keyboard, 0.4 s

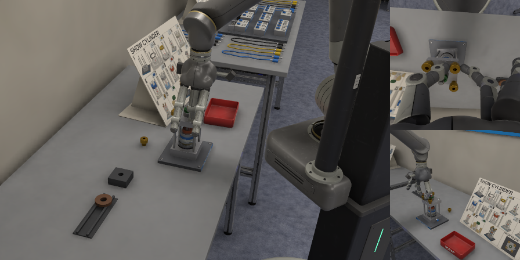R 41 652 1180, 0 100 0, -26 0 -96, 23, tips 0 -24 176, 30 124 157, 0 22 178, -30 125 157. Base. Camera 824, 3 51 86, 100 -6 0

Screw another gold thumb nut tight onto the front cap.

> e19 x19 thumb 0 13 -5 index 0 -5 4 middle 0 -20 -9 ring 0 -7 6
